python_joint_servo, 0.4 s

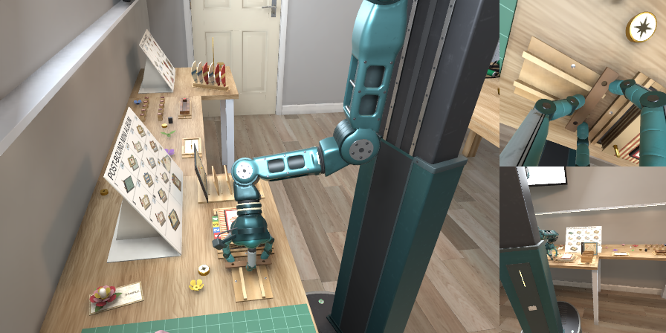R joints 24 -7 86 40 -86 77, 320 -29 12, 0 0 -100, -28 -96 0, 52, tips 0 -5 151, 42 24 153, -42 24 152. Torso joints 806. Base. Camera 607 582 709, -36 -78 -52, -91 42 1
arm.servo_j([0.415, -0.129, 1.496, 0.696, -1.496, 1.341])
arm.gripper.move(0.052)
arm.move_thumb(0.000, -0.005, 0.151)
arm.move_index(0.042, 0.024, 0.153)
arm.move_middle(-0.042, 0.024, 0.152)
torso.move(0.806)
base.move(0.000, 0.000, 0.000)

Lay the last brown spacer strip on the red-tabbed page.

arm.servo_j([0.415, -0.134, 1.523, 0.695, -1.513, 1.355])
arm.gripper.move(0.050)
arm.move_thumb(0.000, 0.013, 0.141)
arm.move_index(0.038, 0.022, 0.153)
arm.move_middle(-0.038, 0.022, 0.152)
